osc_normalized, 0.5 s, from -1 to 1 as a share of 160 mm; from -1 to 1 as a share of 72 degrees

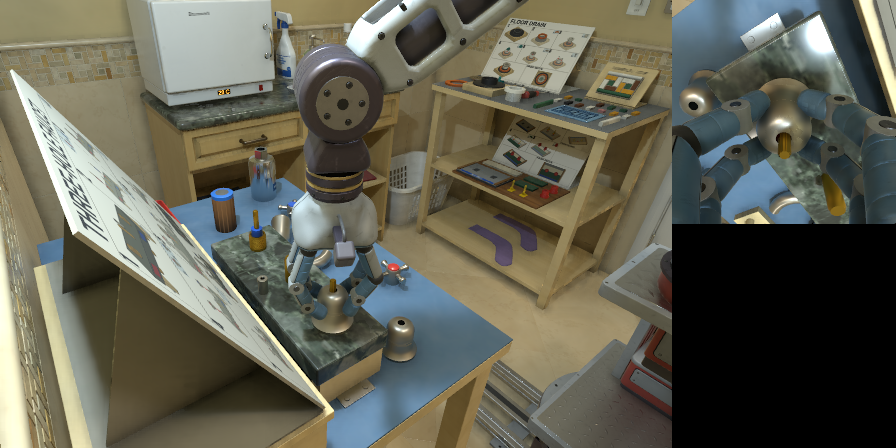R 813 -278 116, -1 0 -100, 89 -46 -1, 18, tips 19 -17 146, 18 17 146, -18 16 145, -18 -16 145. Base. Camera 1054 41 467, -52 -68 -52, -81 59 3

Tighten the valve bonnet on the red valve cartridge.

[-0.001, -0.003, -0.002, -0.012, -0.001, -0.828, 0.95, 0.000, 0.000, 0.000, 0.000, 0.000, 0.000, 0.000, 0.000, 0.000, 0.000, 0.000, 0.000, 0.000, 0.000, 0.000]
